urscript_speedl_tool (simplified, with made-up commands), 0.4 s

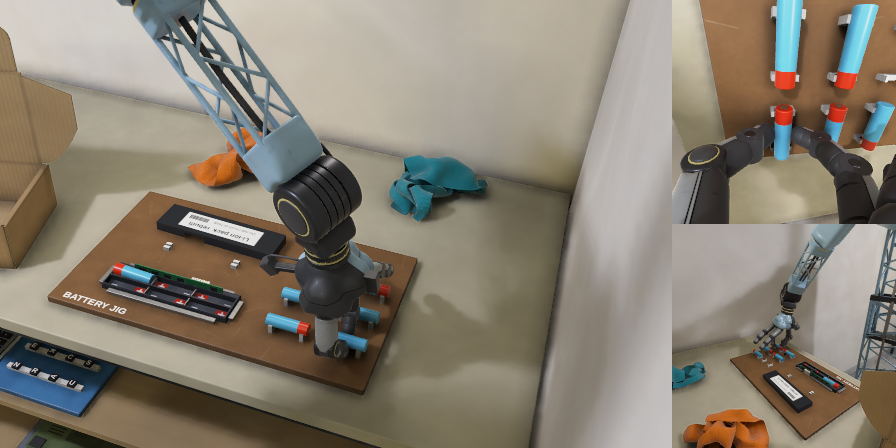R 47 798 780, 17 98 14, 32 -18 93, 16, tips 0 -22 176, 30 124 157, 0 17 178, -30 125 157. Camera 839, 3 61 80, 100 -4 0

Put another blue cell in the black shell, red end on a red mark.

speedl(in_tool([-0.001, 0.001, -0.008, 0.00, 0.00, 0.00]), a=5)
rq_move(255)
set_thumb([0.000, 0.014, -0.005])
set_index([0.000, -0.029, 0.023])
set_middle([0.000, -0.018, -0.007])
set_ring([0.000, -0.026, 0.018])
